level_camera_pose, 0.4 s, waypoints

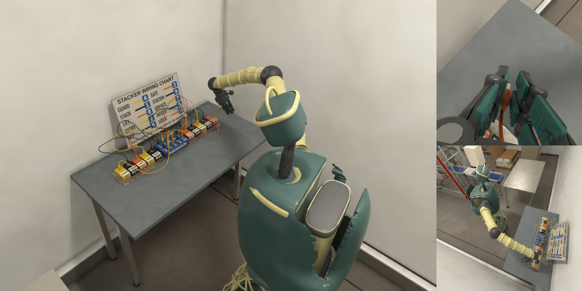R 95 1181 1832, 46 89 4, -27 18 -95, 14. Base. Camera 2212, 1 63 78, 100 -1 0
R524795708546589504473518405014 B500500500

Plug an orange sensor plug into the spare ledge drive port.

R507789723510599505444509417007
